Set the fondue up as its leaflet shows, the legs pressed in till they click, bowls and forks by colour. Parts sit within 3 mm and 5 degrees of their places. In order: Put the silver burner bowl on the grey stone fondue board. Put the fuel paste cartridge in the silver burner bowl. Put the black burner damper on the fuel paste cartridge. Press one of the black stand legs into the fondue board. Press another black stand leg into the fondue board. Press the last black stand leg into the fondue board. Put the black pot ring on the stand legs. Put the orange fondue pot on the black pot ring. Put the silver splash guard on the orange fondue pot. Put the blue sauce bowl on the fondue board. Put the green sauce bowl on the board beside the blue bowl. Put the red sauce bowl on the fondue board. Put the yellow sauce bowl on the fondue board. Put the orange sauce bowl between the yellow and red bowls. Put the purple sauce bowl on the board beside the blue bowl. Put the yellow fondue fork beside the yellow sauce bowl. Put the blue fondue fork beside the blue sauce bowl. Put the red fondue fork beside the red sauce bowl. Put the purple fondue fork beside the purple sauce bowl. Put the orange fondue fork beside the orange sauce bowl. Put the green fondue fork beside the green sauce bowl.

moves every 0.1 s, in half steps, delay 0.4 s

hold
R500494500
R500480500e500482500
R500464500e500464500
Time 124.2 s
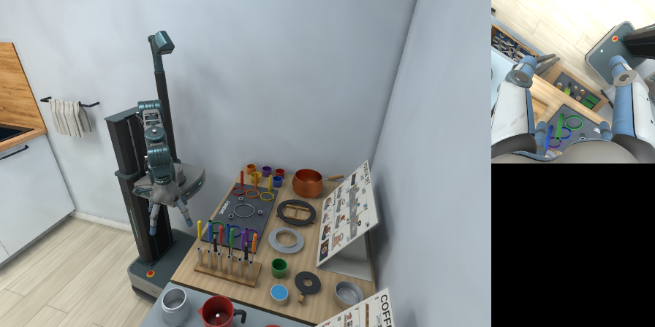C529 R427671446500600500542500591160t500407658i593500658m500593658r407500658e402589512

R500454500e500456500
R500454500e500458500
R500460500e500458500
R500474500e500464498
hold
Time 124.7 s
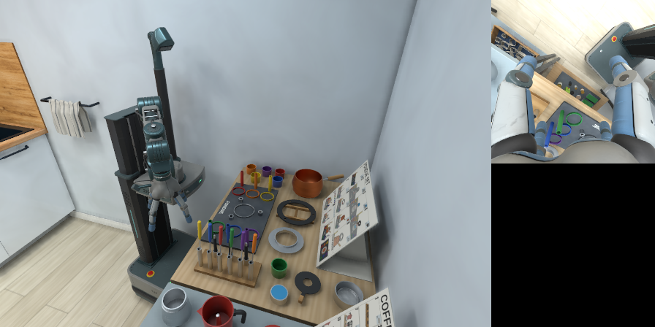C529 R427664446500600500542500591160t500407658i593500658m500593658r407500658e402583513

hold
hold
hold
hold
R514488513t500509500i491500500m500491500r509500500
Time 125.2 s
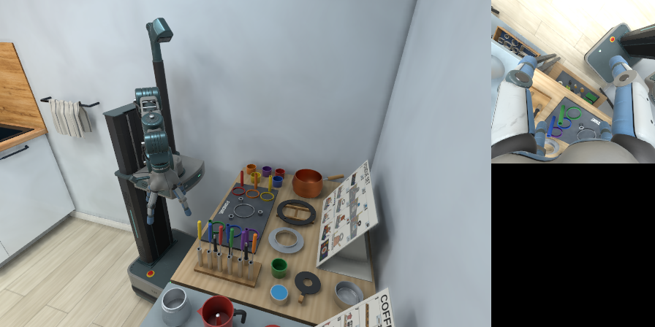C529 R427658446500600500542500591160t500407658i593500658m500593658r407500658e402576512

R527476524t500512500i488500500m500488500r512500500
R538464535t500511500i489500500m500489500r511500500
R544458540t500511499i490500499m500490499r510500499
R548454545t500511500i489500500m500489500r511500500
R550454545t500511500i489500500m500489500r511500500
R546456543t500512500i489500500m500489500r511500500
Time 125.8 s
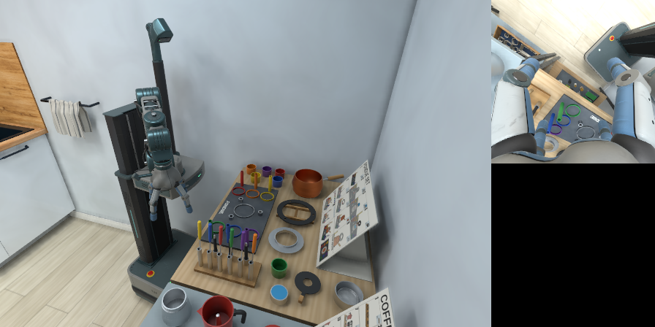C529 R431654450500600499543500591148t500417658i584500658m500584658r416500658e402577516

R543460538t500510500i489500500m500489500r511500500
R534468532t500503500i495500500m500495500r505500500
R524478524502500500500t500513499i479500499m500479499r521500499
R512488511t500503500i495500500m500495500r505500500
Rt500515498i479500497m500479497r521500497
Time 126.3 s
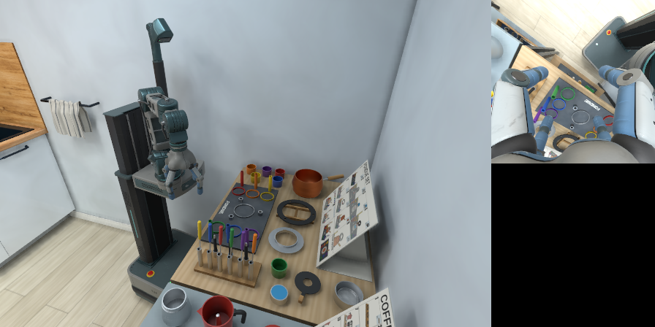C529 R444642461500600499542501591116t500434658i569500658m500569658r431500658e403578522

R500500500t500495500i506500500m500506500r494500500
hold
hold
hold
B501500495
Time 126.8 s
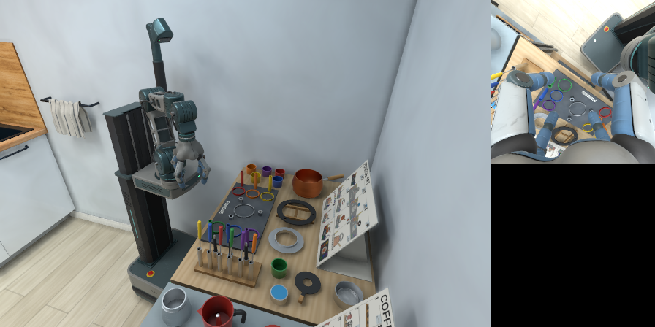C529 R448638465500600500542500591085t500447657i551500657m500551657r449500657e404579522

B502500486
B502500480
B502500485
hold
B500500499
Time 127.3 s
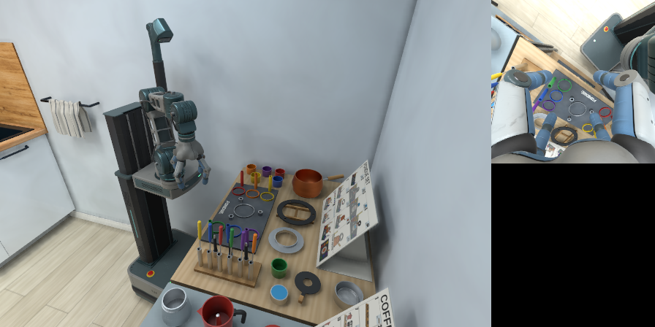C529 R447638465500600500543500590103t500439657i561500658m500561658r439500658e404579522

B500500498
B500500496
B501500494
B501500492
B501500490
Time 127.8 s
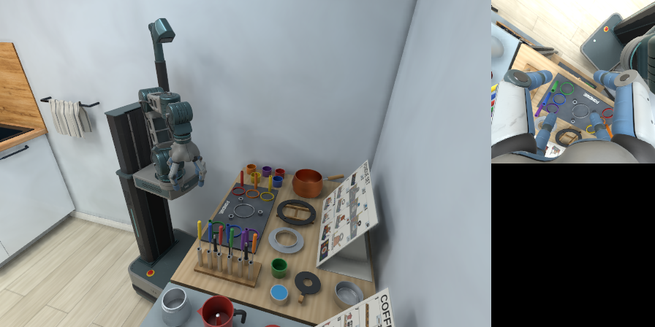C529 R445638462500600500547500588103t500438657i561500658m500561658r439500658e403579521

B501500489
B502500489
B502500488
B502500486
B502500485
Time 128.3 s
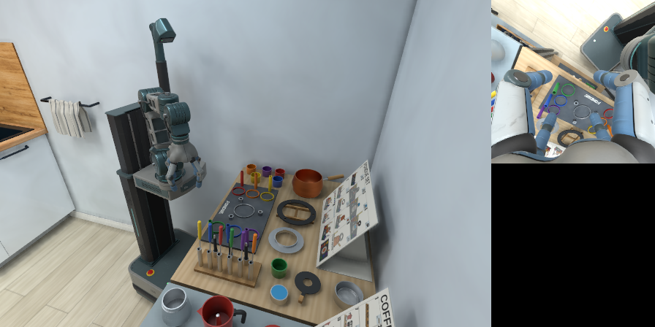C529 R443638461500600500549500587103t500438657i561500658m500561658r439500658e402579520

B502500485
B502500485
B502500484
B502500483
B502500483
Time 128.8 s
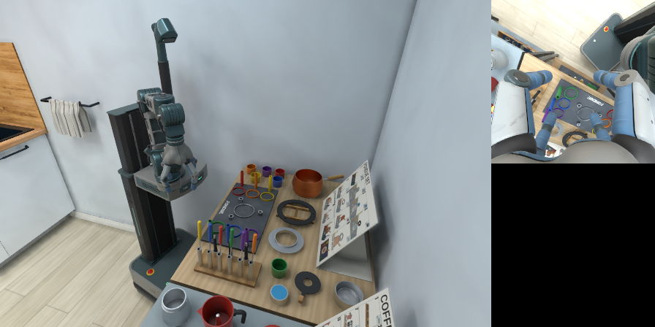C529 R439638457500600500554500584103t500438657i561500658m500561658r439500658e402579519

B502500483
B502500483
B502500483
B502500483
B502500483
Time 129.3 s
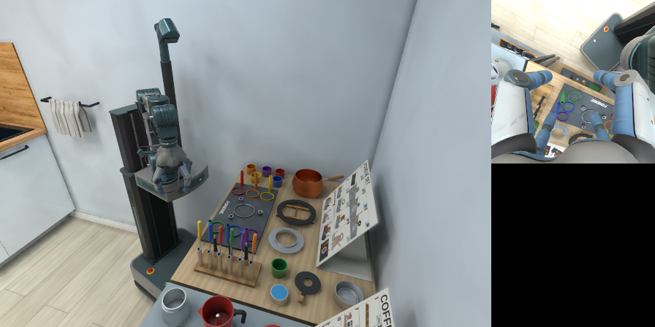C529 R434638454500600500559500581103t500438657i561500658m500561658r439500658e401579518

B502500484
B502500485
B502500485
B502500486
B502500487
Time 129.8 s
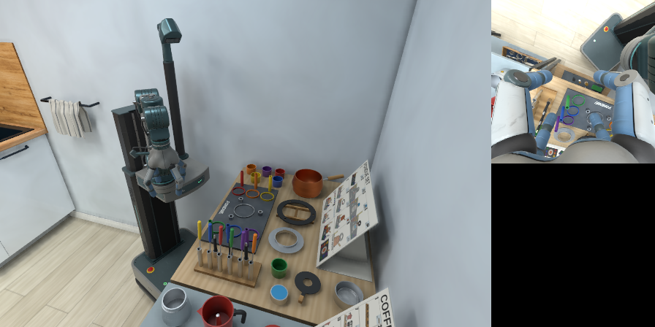C529 R428638450500600500564500577103t500438657i561500658m500561658r439500658e399579516

B502500489
B502500490
B501500491
B501500492
B501500493
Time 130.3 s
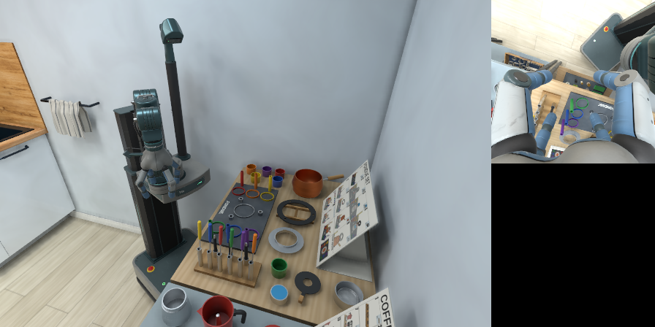C529 R423638448500600500568500573103t500438657i561500658m500561658r439500658e398579515

B501500495
B500500496
hold
hold
hold
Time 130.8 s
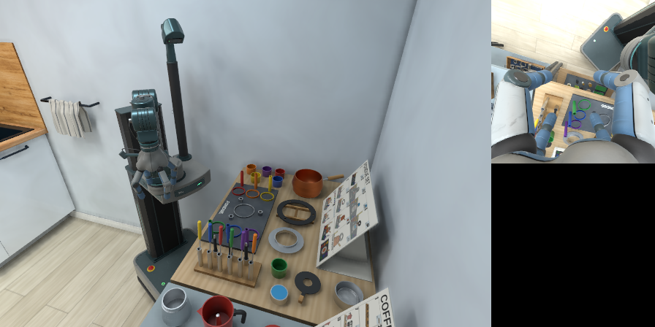C529 R421638446500600500570500571103t500438657i561500658m500561658r439500658e398579515

hold
hold
hold
hold
hold
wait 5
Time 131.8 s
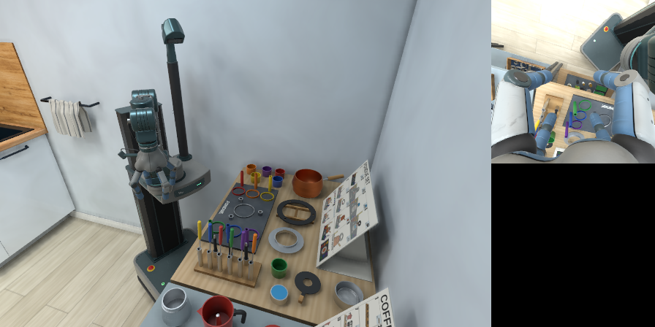C529 R420638446500600500571500571103t500438657i561500658m500561658r439500658e398579515

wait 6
B500500504
B499500513
B498500526
B498500539
R502500500 B497500551
B496500559
B496500566
B496500570
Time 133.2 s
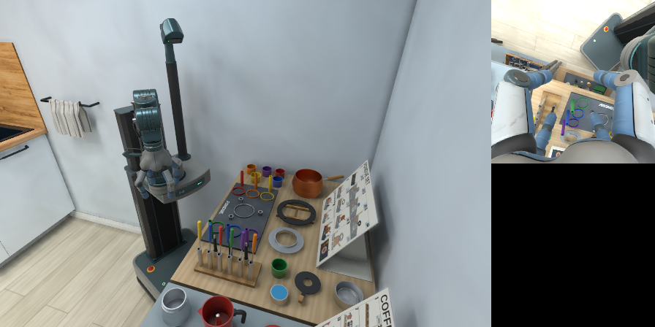C529 R427638449500600500566500576103t500438657i561500658m500561658r439500658e400579516

R502500500 B495500573
B495500574
B495500573
B496500568
B496500561
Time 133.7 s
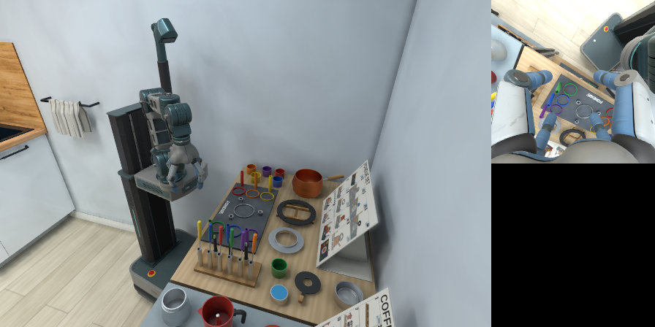C529 R450638462500600500544500590103t500438657i561500658m500561658r439500658e406579520

B496500552
B497500542
B498500531
R500500498 B499500518
R497500497 B498500504
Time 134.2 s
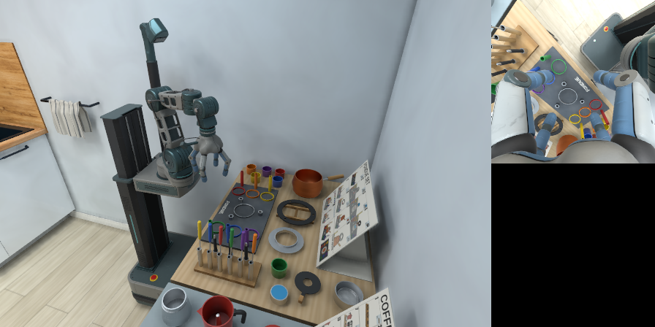C529 R467638481500600500521500598103t500438657i561500658m500561658r439500658e411579526

B489500492
R498500500 B474500482
B460501475
B451501469
R498498500 B447502467
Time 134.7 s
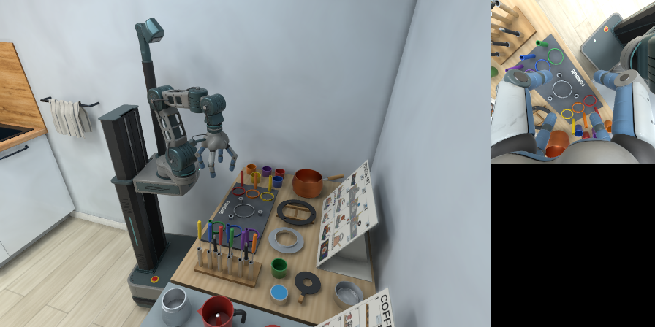C529 R469638485500600500515500599103t500438657i561500658m500561658r439500658e410579527

B449502468
B456501473
B468501482
B483500490
B496500496
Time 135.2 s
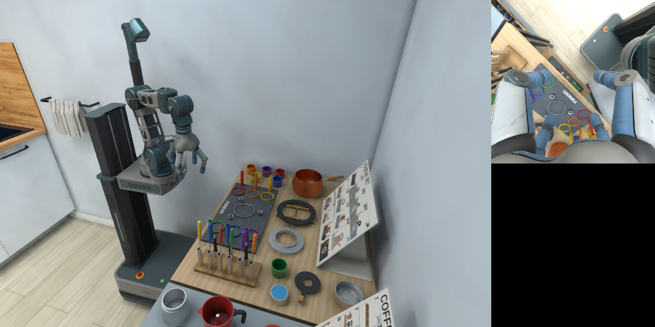C529 R434638482500600500527500596103t500438657i561500658m500561658r439500658e381579530

R506502499 B502500493
B503500485
B504500476
R498500500 B506500469
B508500462
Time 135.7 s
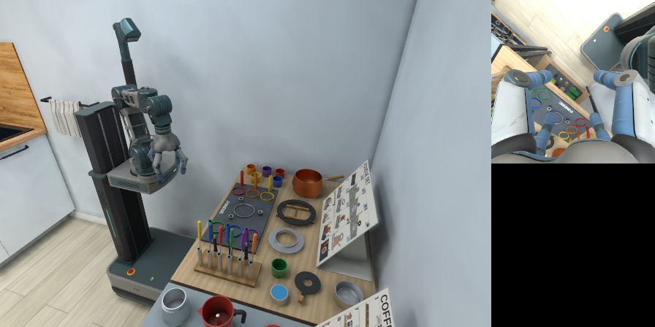C529 R423638481500600500531500595103t500438657i561500658m500561658r439500658e372579532

B509500457
R498500500 B510500451
B511500445
B512499440
B512499435
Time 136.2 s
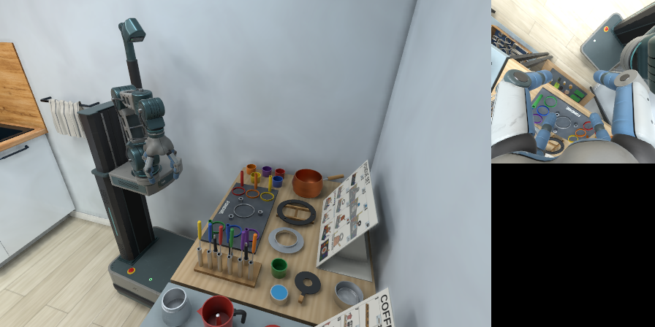C529 R416638472500600500542500591103t500438657i561500658m500561658r439500658e371579528

B513499431
R498500500 B514499428
B515499424
B516499421
B516499419
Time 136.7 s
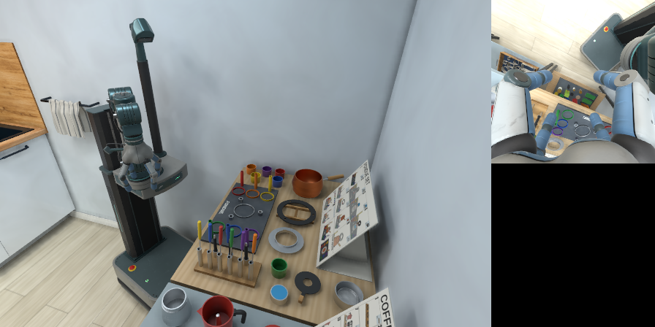C529 R399638456500600500562500578103t500438657i561500658m500561658r439500658e369579522

B516499418
B516499417
B516499417
B516499418
B516499419
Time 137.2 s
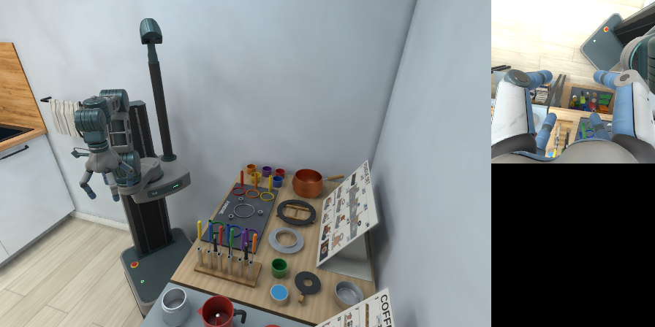C529 R374638443500600500583500556103t500438657i561500658m500561658r439500658e365579514

B516499421
B515499424
B514499427
B514499431
B513499435
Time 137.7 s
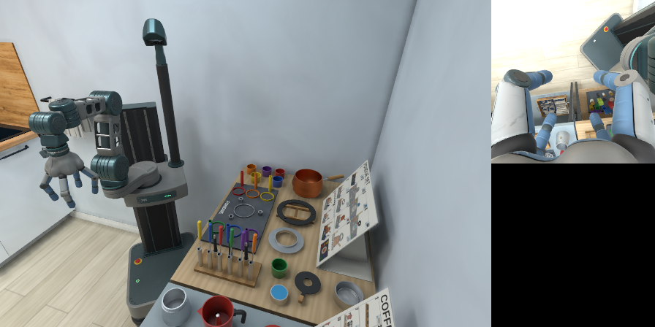C529 R345638437500600500596500528103t500438657i561500658m500561658r439500658e358579508

B512499441
B510499446
B509499453
B508499459
B507499466
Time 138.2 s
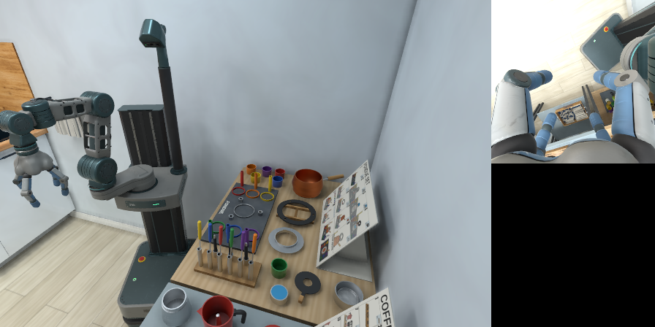C529 R320638440500600500600500502103t500438657i561500658m500561658r439500658e352579505

B506499472
B505499479
R502500498 B503499486
B501499493
hold
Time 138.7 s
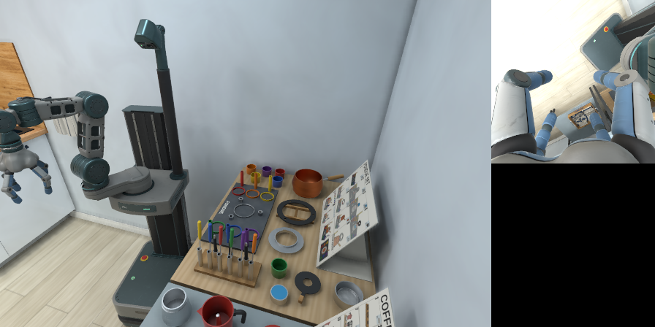C529 R306638445500600500599500486103t500438657i561500658m500561658r439500658e347579504

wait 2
B500500501
B501500504
B503500510
B504500519
B506500527
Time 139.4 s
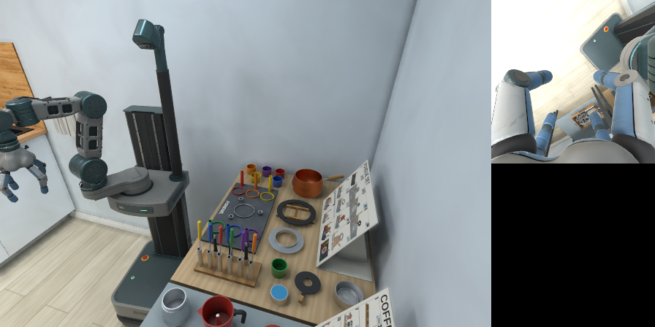C529 R304638446500600500599500484103t500438657i561500658m500561658r439500658e346579504

B508500533
R500500498 B509500539
B511500545
R502500500 B512501550
R502500498 B513501556
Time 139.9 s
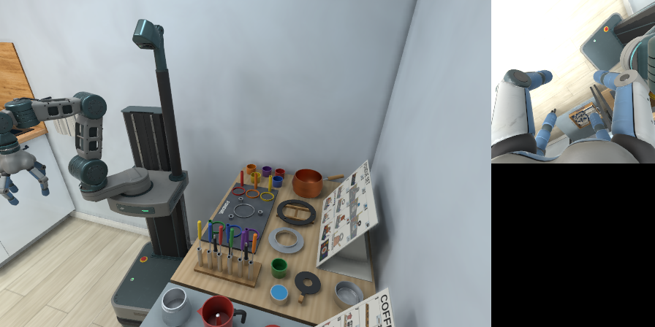C529 R309638440500600500599500490103t500438657i561500658m500561658r439500658e348579499

B515501562
B516501566
B517501571
B518501574
B519502578
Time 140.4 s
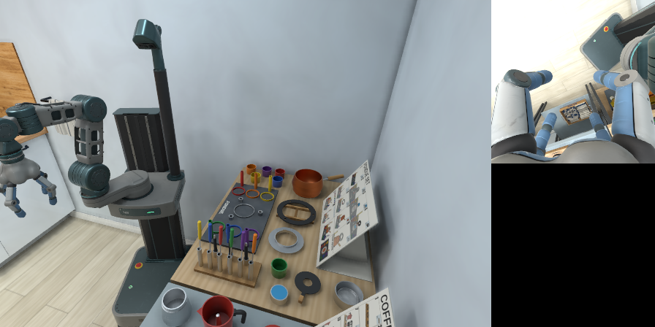C529 R326638423500600500600500509103t500438657i561500658m500561658r439500658e354579488

B520502581
B520502582
R502500500 B520502582
B520502583
B520502583
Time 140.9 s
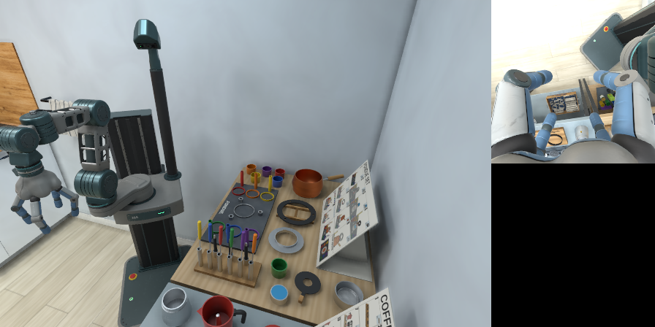C529 R357638405500600500593500536103t500438657i561500658m500561658r439500658e365579475

B520502582
R500500500 B520502580
B519502578
B519502576
B518502573
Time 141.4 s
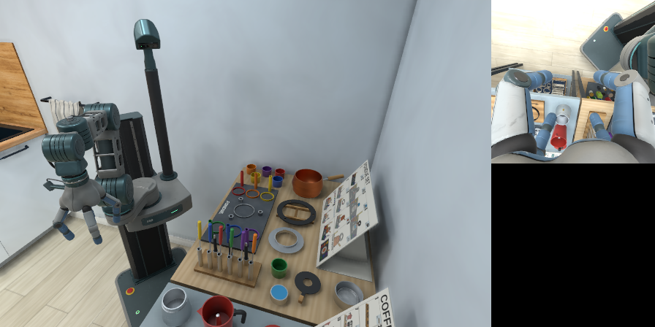C529 R396638395500600500577500563103t500438657i561500658m500561658r439500658e382579465

B517502569
B516502565
B515502560
B514501555
R498500500 B513501550
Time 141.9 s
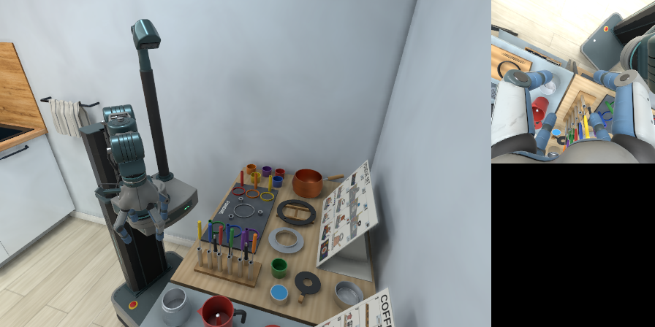C529 R434638398500600500555500584103t500438657i561500658m500561658r439500658e400579460

B511501545
B509501539
B508501533
B507501527
B505501520
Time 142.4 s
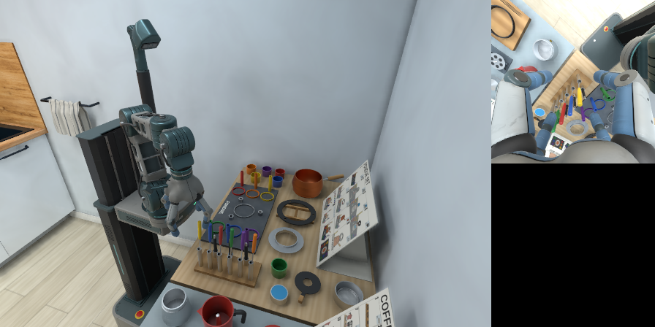C529 R461638407500600500535500594103t500438657i561500658m500561658r439500658e413579460

B503501513
R497498497 B501501507
R498500498
hold
hold
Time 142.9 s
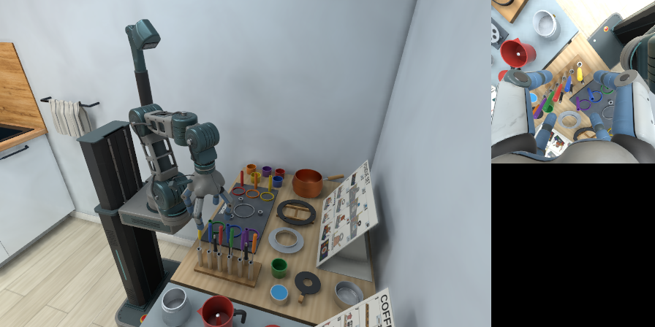C529 R473638414500600500525500597103t500438657i561500658m500561658r439500658e418579461

B500500500
B505500495
B515500486
B520500479
B515500479
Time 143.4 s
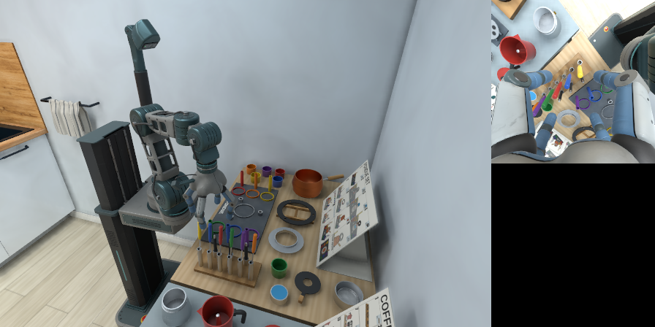C529 R473638414500600500524500597103t500438657i561500658m500561658r439500658e419579461

hold
hold
hold
hold
hold
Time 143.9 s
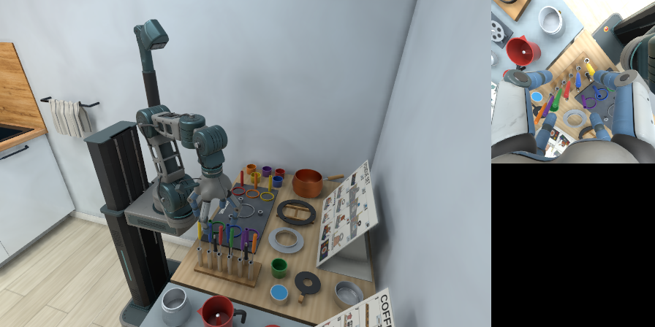C529 R476638408500600500529500596103t500438657i561500658m500561658r439500658e424579458

hold
hold
hold
hold
R523496497
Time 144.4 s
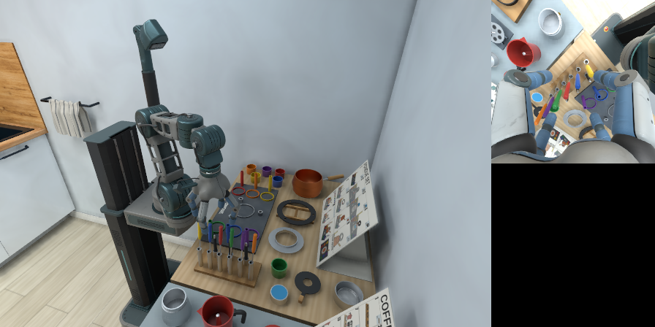C529 R476638409500600500529500596103t500438657i561500658m500561658r439500658e424579459

R549494492
R572502489
R585512488500504500500
R593526485500514500500
R599538485498524500500
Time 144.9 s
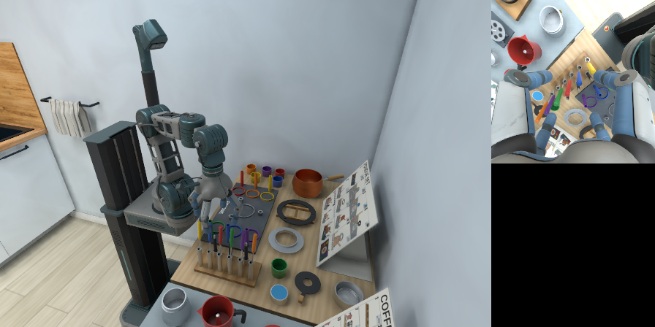C529 R481638408500600500529500596103t500438657i561500658m500561658r439500658e428577456

R599542485498528498500
R599542485498530498500
R600542483498530498500
R600542481498530498500
R601540479498530498500
